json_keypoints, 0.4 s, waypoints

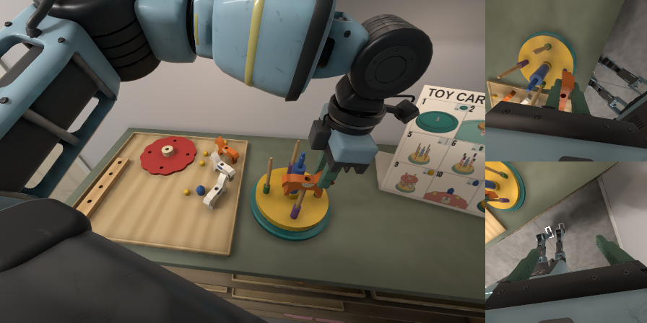R 300 -246 364, 0 0 -100, 0 -100 0, 110. L 453 -15 205, 0 1 -100, -95 -31 0, 19. Base. Head 23 46. Camera 176 31 489, 64 27 -72, 39 -92 0
{"right": {"points": [299.8, -246.3, 484.0, 299.9, -181.2, 364.1, 299.8, -311.2, 364.0]}, "left": {"points": [453.0, -16.8, 325.1, 434.3, -21.2, 205.0, 471.9, -8.9, 205.2]}, "base": [0.0, 0.0, 0.000], "head": [0.400, 0.801]}

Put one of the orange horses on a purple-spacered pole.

{"left": {"points": [453.2, -16.9, 315.8, 439.3, -19.6, 195.8, 467.2, -10.5, 195.9]}, "base": [0.5, -0.5, 0.000]}
